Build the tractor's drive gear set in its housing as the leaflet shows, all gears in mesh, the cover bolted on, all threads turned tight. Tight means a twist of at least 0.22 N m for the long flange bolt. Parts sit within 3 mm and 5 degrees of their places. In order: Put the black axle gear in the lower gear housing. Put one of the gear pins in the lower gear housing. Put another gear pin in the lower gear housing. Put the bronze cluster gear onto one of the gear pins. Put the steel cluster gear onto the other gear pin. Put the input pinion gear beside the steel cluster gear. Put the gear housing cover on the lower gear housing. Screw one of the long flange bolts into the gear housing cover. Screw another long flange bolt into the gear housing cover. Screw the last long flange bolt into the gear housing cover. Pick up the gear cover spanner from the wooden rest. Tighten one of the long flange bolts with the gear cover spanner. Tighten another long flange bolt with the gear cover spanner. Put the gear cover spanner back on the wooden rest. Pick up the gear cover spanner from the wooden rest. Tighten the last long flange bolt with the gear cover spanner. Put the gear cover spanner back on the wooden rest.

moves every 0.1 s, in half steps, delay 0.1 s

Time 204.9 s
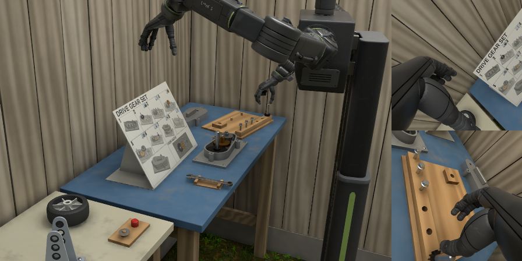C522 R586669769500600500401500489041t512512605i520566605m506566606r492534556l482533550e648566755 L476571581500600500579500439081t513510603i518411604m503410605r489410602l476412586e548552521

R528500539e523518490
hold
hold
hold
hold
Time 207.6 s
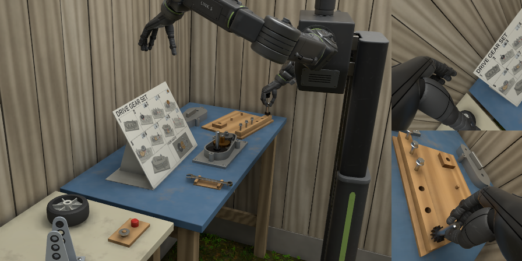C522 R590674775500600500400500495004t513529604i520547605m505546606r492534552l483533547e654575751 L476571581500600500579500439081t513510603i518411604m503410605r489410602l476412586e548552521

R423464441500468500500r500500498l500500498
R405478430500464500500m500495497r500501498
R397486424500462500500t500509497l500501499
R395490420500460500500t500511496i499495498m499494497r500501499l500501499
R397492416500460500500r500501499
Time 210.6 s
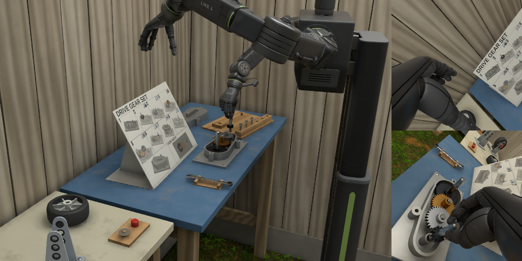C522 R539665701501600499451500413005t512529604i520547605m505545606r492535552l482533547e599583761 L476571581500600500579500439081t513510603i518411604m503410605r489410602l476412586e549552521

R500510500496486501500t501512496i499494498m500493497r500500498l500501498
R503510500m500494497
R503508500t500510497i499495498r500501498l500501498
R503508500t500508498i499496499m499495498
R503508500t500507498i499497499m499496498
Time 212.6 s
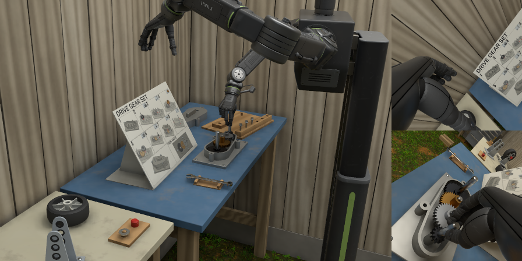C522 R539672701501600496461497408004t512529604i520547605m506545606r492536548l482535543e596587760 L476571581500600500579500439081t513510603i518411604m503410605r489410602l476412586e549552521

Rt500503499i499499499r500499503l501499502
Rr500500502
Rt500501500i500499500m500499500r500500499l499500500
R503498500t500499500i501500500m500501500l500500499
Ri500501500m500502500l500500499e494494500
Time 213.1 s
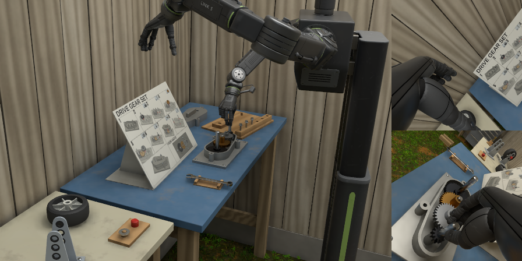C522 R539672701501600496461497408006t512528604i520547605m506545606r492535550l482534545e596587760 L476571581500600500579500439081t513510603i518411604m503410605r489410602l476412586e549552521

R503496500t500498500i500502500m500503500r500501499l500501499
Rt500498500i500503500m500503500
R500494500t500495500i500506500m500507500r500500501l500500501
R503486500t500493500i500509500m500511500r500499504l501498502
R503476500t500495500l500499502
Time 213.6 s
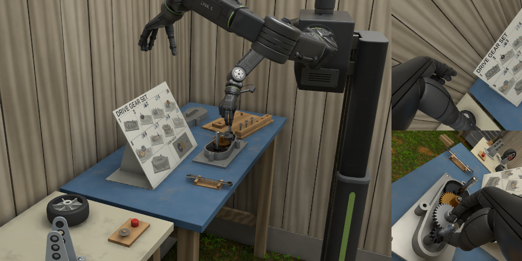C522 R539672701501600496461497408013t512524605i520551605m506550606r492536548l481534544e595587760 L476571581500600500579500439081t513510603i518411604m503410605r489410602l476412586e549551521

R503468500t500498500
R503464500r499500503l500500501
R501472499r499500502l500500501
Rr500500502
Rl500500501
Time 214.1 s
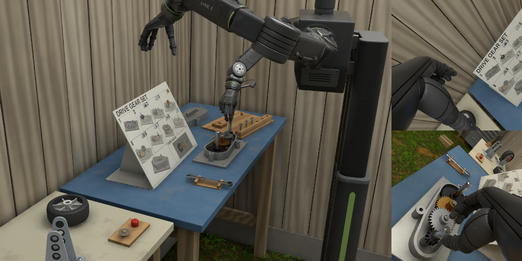C522 R539666701501600496461497408026t512520605i520558605m506559606r491535554l482533547e597584761 L476571581500600500579500439081t513510603i518411604m503410605r489410602l476412586e549551521

Rr500500501l501500501
Rl501500501
Rr500499501l500500501
R500500503500502500500t500498500i500503501m499502500l500500501
R491502519500514500500t500492500i500508501m499508500l500500501
R480506540500526500500t500491500i500509500m500509500l500500501
R470508558503538500500l500500501
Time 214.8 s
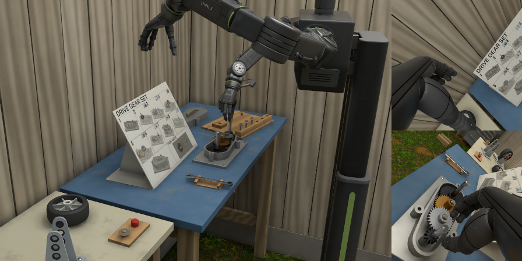C522 R539666702501600496459497409031t512518605i520561606m505562606r492534555l482533549e598584761 L476571581500600500579500439081t513510603i518411604m503410605r489410602l476412586e549551521

R465510568503544500500
R463510572503548500500
R463510572500550500500
R463510572500550500500
R463510572501548501500
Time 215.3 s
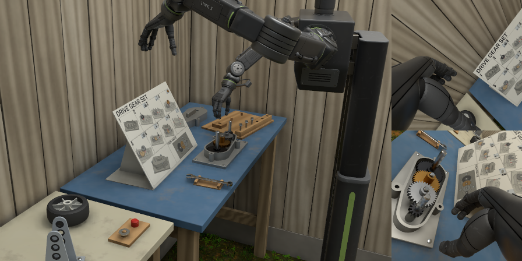C522 R532668715501600497435498424044t512511605i520568605m506568606r492534556l482533549e600583761 L476571581500600500579500439081t513510603i518411604m503410605r489410602l476412586e549551521

R462510574503548500500
R462510574503548500500
R463510572503548500500e489494500
R463510572501550501500
R463510572501550501500
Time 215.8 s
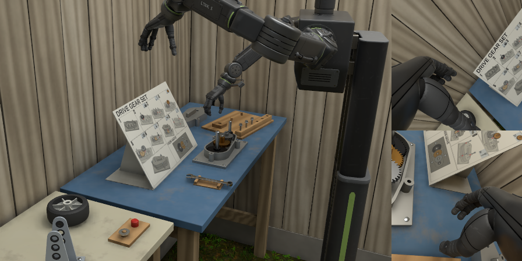C522 R523671730501600498412499452044t512511605i520568605m506568606r492534556l482533549e600583761 L476571581500600500579500439081t513510603i518411604m503410605r489410602l476412586e549551521

R462510574501550501500
R462510574503548500500
R462510574503548500500
R461508572503548500500
R461508572503550500500
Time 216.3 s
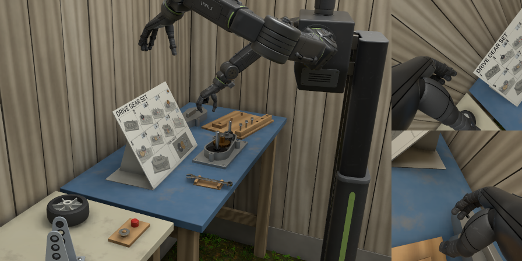C522 R516673743500600498402500481044t512511605i520568605m506568606r492534555l482533549e598584761 L476571581500600500579500439081t513510603i518411604m503410605r489410602l476412586e549552521

R462510574503550500500
R462510574503550500500
R462510574503550500500
R463510572503550500500
R463510572503548500500
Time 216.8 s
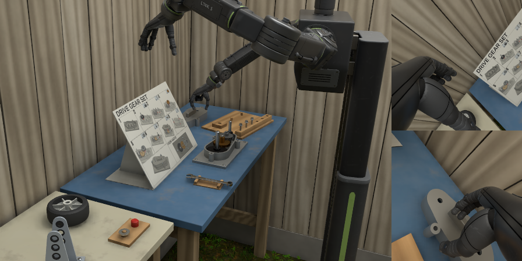C522 R508675758500600499401500514044t512511605i520568605m506568606r492534555l482533549e593589759 L476571581500600500579500439081t513510603i518411604m503410605r489410602l476412586e549552521

R464510569503546500500
R467508561503532500500
R474506551
R483504535501508501500
hold
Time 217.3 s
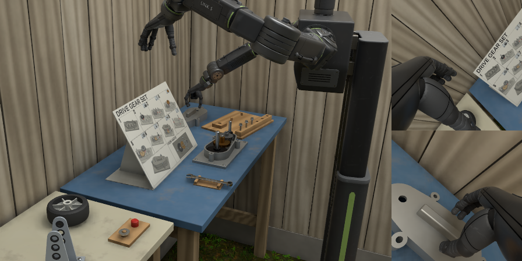C522 R501677772500600500408501540044t512511605i520568605m506568606r492534555l482533549e586593755 L476571581500600500579500439081t513510603i518411604m503410605r489410602l476412586e549552521

hold
hold
hold
R501498499
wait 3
R503498497
hold
hold
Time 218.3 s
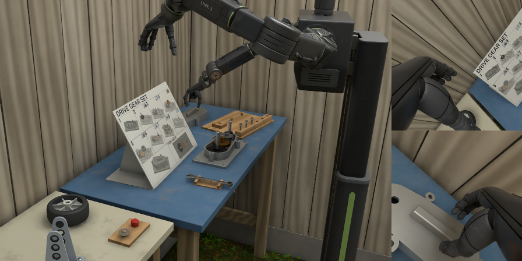C522 R500677773500600500409500541044t512511605i520568605m506568606r492534555l482533549e584594754 L476571581500600500579500439081t513510603i518411604m503410605r489410602l476412586e549552521

hold
R501506499t500506500i500495500m500494500
R501514499
R501522499501500499500i500495500m500494500
R503524500t500505500i500495500m500494500
R503524500t500505500i500495500m500494500e481510488
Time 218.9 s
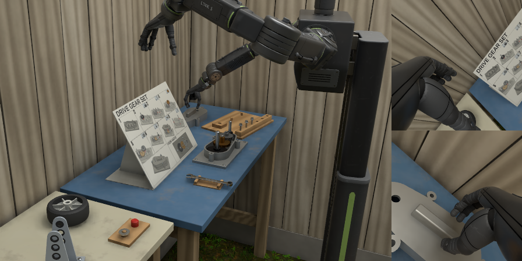C522 R500679773500600500409500541034t512516605i520563605m506563606r492534555l482533549e584595753 L476571581500600500579500439081t513510603i518411604m503410605r489410602l476412586e549552521

R501522499i500495500m500494500
R500518500t500505500i500495500m500494500
R501514499t500505500i500495500m500494500
Rt500505500i500495500m500494500
Rt500505500i500495500m500494500
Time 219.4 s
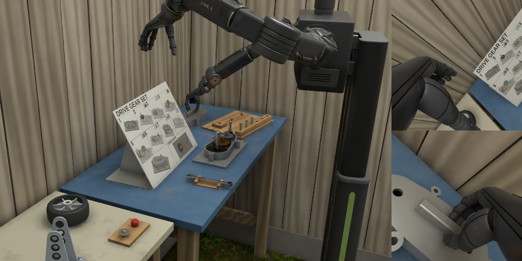C522 R500683773500600500409500541021t512522605i520556605m506554606r492534555l482533549e581597752 L476571581500600500579500439081t513510603i518411604m503410605r489410602l476412586e549551521

Rt500505500i500495500m500499499
Ri500499500m500497499
Rt501510496i499495498m499492496r500500499
Rt502519492i498490496m499487494r500500497l501500498
Rt503524489i498487495m499484493
Rm499485493
Rr500500498l501500498
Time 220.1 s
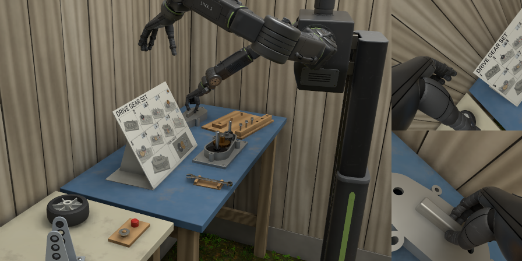C522 R500684773500600501409500541010t513528604i520551605m507551606r492534553l482533548e581597751 L476571581500600500579500439081t513510603i518411604m503410605r489410602l476412586e549551521

Rr500500498
R502484496500498500500r500500498l500500498
R502460493500494500500
R502438482500490500500r500500498l500500498
R503426462499486501500
R506424442499484501500
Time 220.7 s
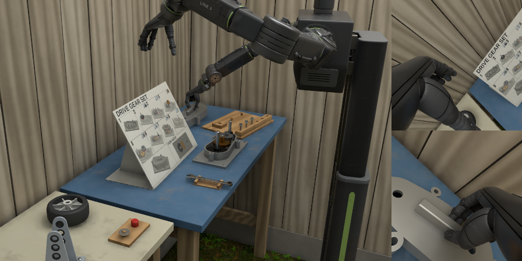C522 R500679772501600501407500538010t513528604i521551605m506551606r492533550l482533545e583595753 L476571581500600500579500439081t513510603i518411604m503410605r489410602l476412586e549552521

R507428428499484501500r500501498l500501499
R506434421500482500500
R504438419500482500500
R504442417500482500500
R504442417499482501500
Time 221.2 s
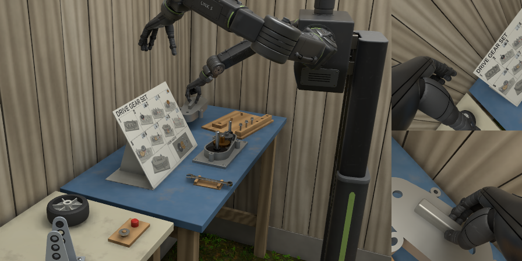C522 R500667759500600501404500527010t513528604i521551605m506551606r492534548l482534544e589588757 L476571581500600500579500439081t513510603i518411604m503410605r489410602l476412586e549551521

R504442417499482501500r499501499l500501499
R506442418500482500500e503478506
R507444417499482499500e498480504
R504444417499482499500e494480503
R504444417497482500500
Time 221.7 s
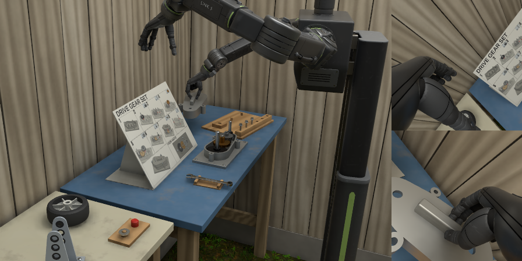C522 R501657743500600501401500516010t513528604i521551605m506551606r491535547l482535543e591585759 L476571581500600500579500439081t513510603i518411604m503410605r489410602l476412586e549552521

R504444417499482501500
R506444418500482500500
R506444418500482500500
R506444418500482500500
R506444418500482500500
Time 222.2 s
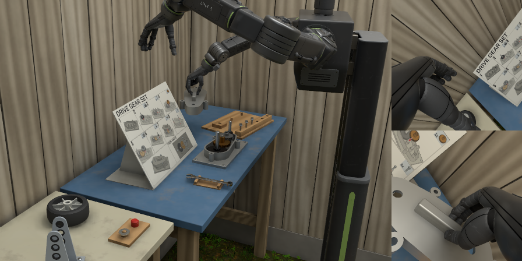C522 R502647727500600501400500504010t513528604i521551605m506551606r491535547l482535543e590582759 L476571581500600500579500439081t513510603i518411604m503410605r489410602l476412586e549552521

R506444418499482499500
R507444420499482499500
R506444421499482501500e469484490
R507446420499482501500
R507444420499482501500
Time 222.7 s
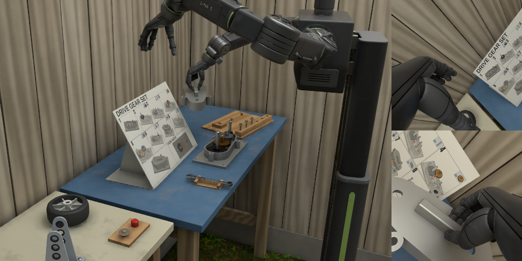C522 R502637711500600501400500491010t513528604i521551605m506551606r491535547l482535543e586580758 L476571581500600500579500439081t513510603i518411604m503410605r489410602l476412586e549552521

R507446420500482500500
R505448427500486500500
R507456437
R504466455
R504478472
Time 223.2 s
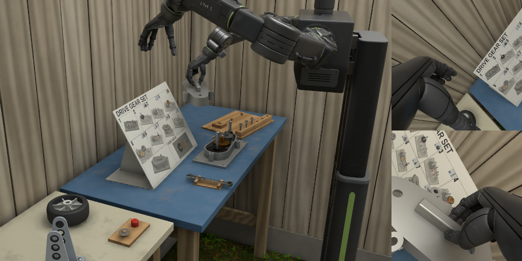C522 R503628697500600501402500482010t513528604i521551605m506551606r491535547l482535543e579578756 L476572581500600500579500439081t513510603i518411604m503410605r489410602l476412586e549551521

hold
hold
hold
hold
hold
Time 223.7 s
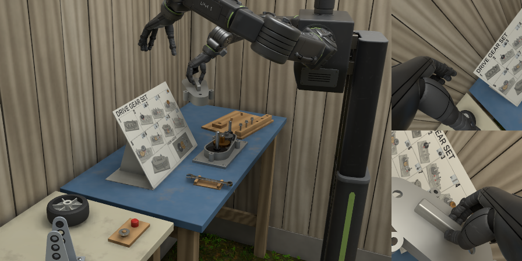C522 R503627694500600501402500482010t513528604i521551605m506551606r491535547l482535543e577578755 L476571581500600500579500439081t513510603i518411604m503410605r489410602l476412586e549551521

R510500496500484500500
R516504493500468500500
R520508492500456500500
R522510491499452501500
R522510491499450501500e510494505
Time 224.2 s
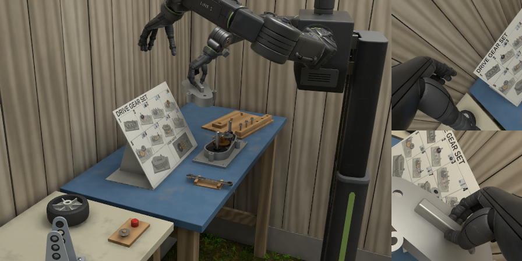C522 R504628694500600501405500469010t513528604i521551605m506550606r491535547l482535543e579578755 L476572580500600500579500439081t513510603i518411604m503410605r489410602l476412586e549551521

R522512488499450501500e506492503
R520510489500450500500t501524490m498487494r500501500
R522510491500450500500
R522510491500450500500
R523512490500450500500
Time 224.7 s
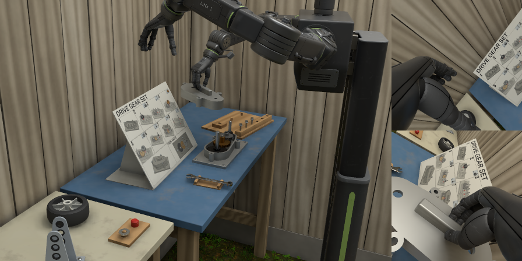C522 R508631691500600501423500436010t513528604i521551605m505551606r491536547l482535543e581577756 L476572581500600500579500439081t513510603i518411604m503410605r489410602l476412586e549552521

R523512490500450500500
R523512490497448500500
R522510488497448500500
R520510489500448500500
R522510488500450500500
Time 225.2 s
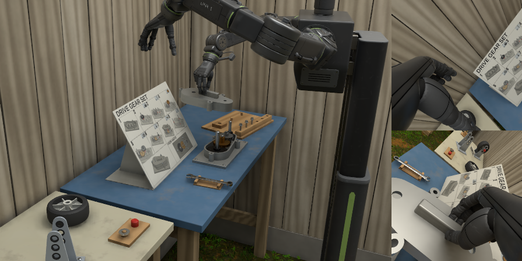C522 R512634690500600500447500415010t512528604i521551605m505551606r491536547l482535543e580579756 L476571581500600500579500439081t513510603i518411604m503410605r489410602l476412586e549552521

R523510490500450500500
R523510490500450500500
R522512491500450500500
R522512491500448500500e475510485
R522512488500448500500e475508485
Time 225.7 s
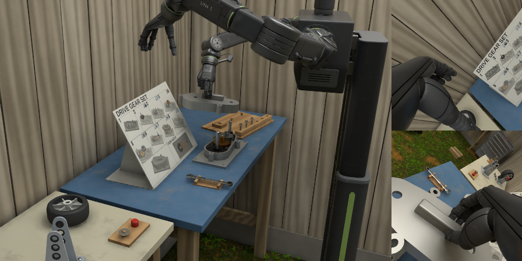C522 R516638688500600500482500402010t512528604i521551605m505551606r491536547l482535543e577581754 L476571581500600500579500439081t513510603i518411604m503410605r489410602l476412586e549552521

R522510488500450500500e474508483
R522510488500450500500e472510482
R522510491500450500500e470512479
R522510491500450500500e470510479
R522512491500450500500e472512479
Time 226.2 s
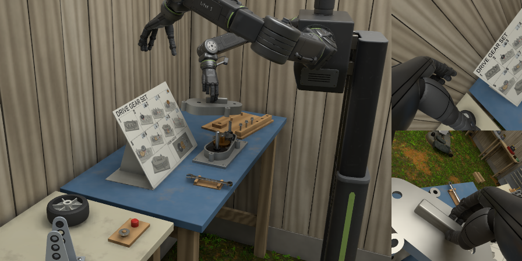C522 R520641685500600500517500401010t512528604i521551605m505551606r491536547l482535543e573584751 L476572581500600500579500439081t513510603i518411604m503410605r489410602l476412586e549552521

R523512490500450500500e471510478
R523512490500450500500e467502476
R523512490500448500500e464490476
R522512491500448500500e460482475
R520510489500450500500e457478472
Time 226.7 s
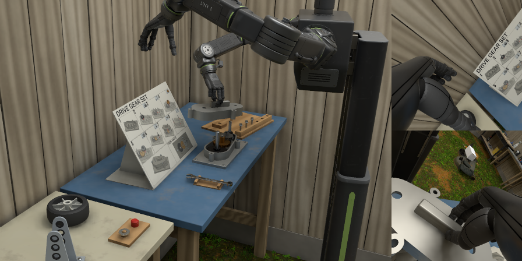C522 R523644684500600499546499411010t512528604i521551605m505551606r491536547l482535543e567585747 L476572581500600500579500439081t513510603i518411604m503410605r489410602l476412586e549551521

R520510489500450500500e461476473
R522510491500450500500e461478470
R522512491501450501500e459474467
R522512491501450501500e462476467
R522512491501450501500e462476465
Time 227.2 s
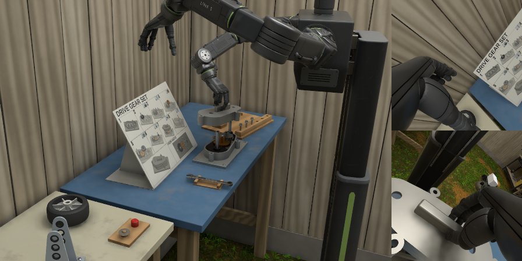C522 R527648681500600499576499435010t512528604i521551605m505551606r491536547l482535543e560581742 L476572580500600500579500439081t513510603i518411604m503410605r489410602l476412586e549551521

R520516492500452500500t504524490i497488495e462478462
R519532494500460500500e465486462
R514548495500472500500e467494465
R509554497e470498465
R506550500e476498471
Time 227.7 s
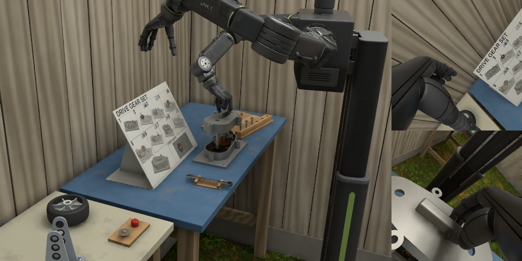C522 R530655680500600499591499459010t513528604i519551605m505550606r491536547l482535543e553577735 L476572580500600500579500439081t513510603i518411604m503410605r489410602l476412586e549551521

R503532503e482496478
R504516502
hold
Rt502524490
hold
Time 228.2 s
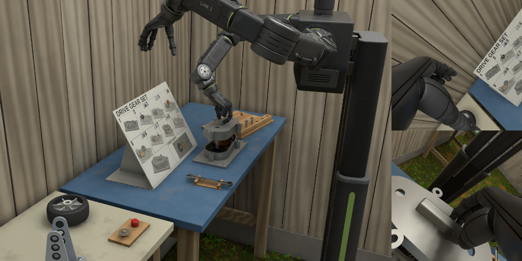C522 R530661680500600499592500460010t513528604i519551605m505550606r491536547l482535543e550577732 L476572580500600500579500439081t513510603i518411604m503410605r489410602l476412586e549552521

hold
hold
hold
R503494503
hold
Rt501524490
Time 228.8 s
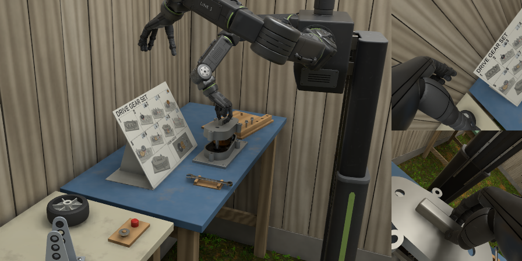C522 R530661680500600499592500460010t513528604i519551605m505550606r491536547l482535543e550577732 L476572580500600500579500439081t513510603i518411604m503410605r489410602l476412586e549552521

hold
hold
R503496500503498497500
R503496500504496496500
R503498500506494495500
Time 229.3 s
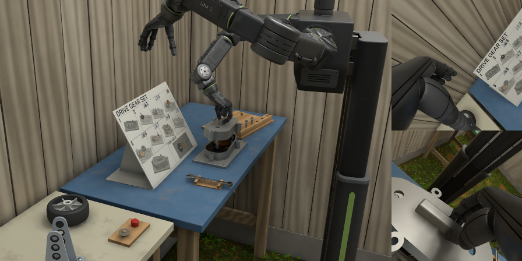C522 R530661680500600499592499461010t512527604i519551605m505550606r491536547l482535543e550577732 L476572580500600500579500439081t513510603i518411604m503410605r489410602l476412586e549552521

R501498501506494495500
R501500501506494495500
R501500501506496495500
R501502501
R501502501
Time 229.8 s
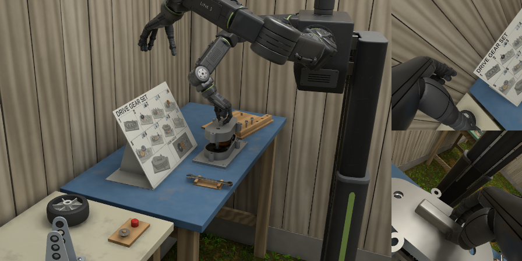C522 R530662680504600503593497464010t512527604i519551605m505550606r491536547l482535543e548578729 L476572580500600500579500439081t513510603i518411604m503410605r489410602l476412586e549552521

R503504500501498499500
R503504500
R504504502
R503504503
R503504503
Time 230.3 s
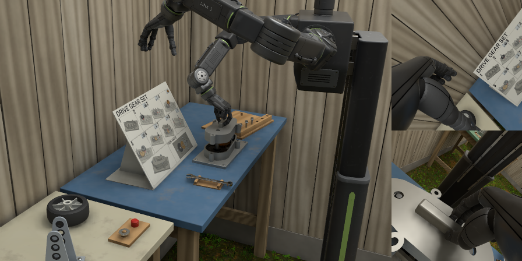C522 R530663680505600504593496465010t512527604i519551605m505550606r491536547l482535543e547579727 L476572580500600500579500439081t513510603i518411604m503410605r489410602l476412586e549552521

R501502501
R501502499
hold
R504502499
hold
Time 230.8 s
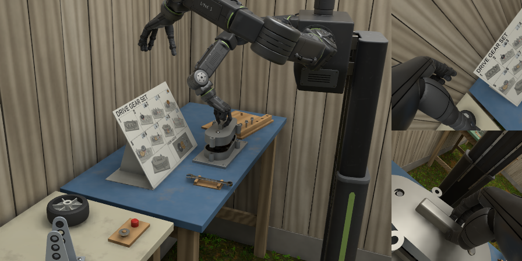C522 R530665680505600504593496465010t512527604i519551605m505550606r491536547l482535543e547580727 L476572580500600500579500439081t513510603i518411604m503410605r489410602l476412586e549552521

R504500502
R503500503
hold
hold
hold
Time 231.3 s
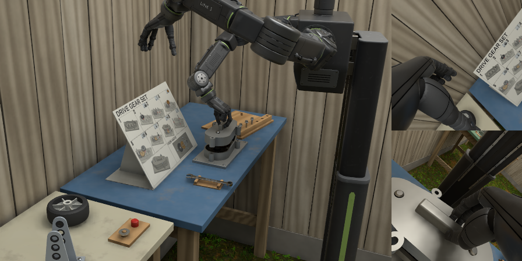C522 R530666680505600504593496465010t512527604i519551605m505550606r491536547l482535543e547581727 L476572580500600500579500439081t513510603i518411604m503410605r489410602l476412586e549552521

R503504500501502501500t501524490
R503512500501504501500
R503520500
R501522501
R503522500
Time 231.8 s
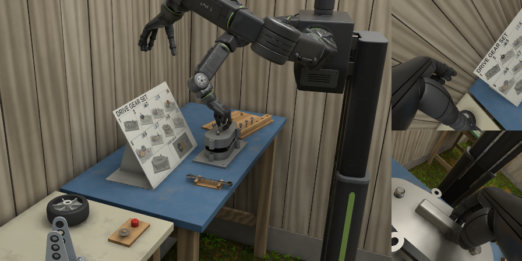C522 R530668680505600505593497463010t512527604i519551605m505550606r491536547l482535543e547582726 L476572580500600500579500439081t513510603i518411604m503410605r489410602l476412586e549552521

R503522500
R503516500
R504512502
hold
hold
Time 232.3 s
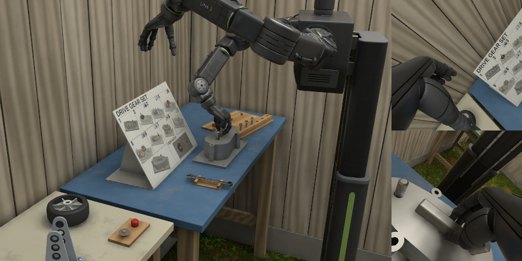C522 R530673680505600505593497463010t512527604i519551605m505550606r491536547l482535543e547585725 L476572580500600500579500439081t513510603i518411604m503410605r489410602l476412586e549552521

hold
R501500501t500518493i499491497m500490495
Rt500506498i500497499m500497499e496496493
R501498501t500499500i500501500m500501500
R501496501t500499500i500501500m499501500
Rt500498500i500502500m500502500
